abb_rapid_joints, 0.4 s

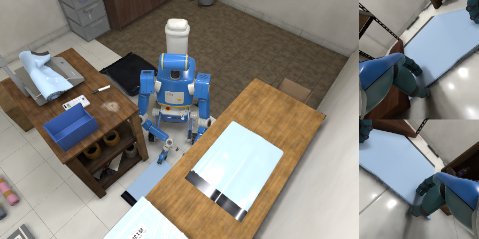R joints 27 17 -71 77 -12 -84 110, 481 -75 21, 11 -7 -99, 82 -56 13, 46, tips 15 14 125, 21 75 125, 4 75 125. L joints 21 12 -23 58 42 -32 -30, 603 102 22, 11 -7 -99, -82 56 -13, 48, tips 15 -12 125, 21 -75 126, 4 -74 125. Torso joints 24. Base. Camera 1324 123 1967, -56 -4 -83, -8 100 1
T_ROB_R: MoveAbsJ [26.6,16.6,-70.6,77.0,-12.1,-83.9,110.3], vmax, fine, tool0;
T_ROB_R: g_MoveTo 45.9;
T_ROB_R: Set_thumb [14.9,14.3,124.7];
T_ROB_R: Set_index [21.0,75.4,125.4];
T_ROB_R: Set_middle [3.8,75.1,125.2];
T_ROB_L: MoveAbsJ [21.3,12.2,-23.0,58.0,41.6,-31.7,-29.8], vmax, fine, tool0;
T_ROB_L: g_MoveTo 47.8;
T_ROB_L: Set_thumb [15.0,-11.7,124.8];
T_ROB_L: Set_index [20.7,-74.6,125.6];
T_ROB_L: Set_middle [4.2,-74.5,125.4];
Set_torso [23.5];
Set_base [0.0,0.0,0.0];

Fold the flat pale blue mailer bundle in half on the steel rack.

T_ROB_R: MoveAbsJ [27.2,19.8,-64.2,78.7,2.0,-78.4,101.5], vmax, fine, tool0;
T_ROB_R: g_MoveTo 42.5;
T_ROB_R: Set_thumb [14.9,14.7,124.7];
T_ROB_R: Set_index [20.9,68.3,125.5];
T_ROB_R: Set_middle [3.8,75.4,125.1];
T_ROB_L: MoveAbsJ [29.0,9.6,-23.8,50.4,33.0,-43.1,-21.0], vmax, fine, tool0;
T_ROB_L: g_MoveTo 30.5;
T_ROB_L: Set_thumb [14.9,-10.8,124.8];
T_ROB_L: Set_index [20.9,-65.9,125.7];
T_ROB_L: Set_middle [4.2,-67.0,125.2];
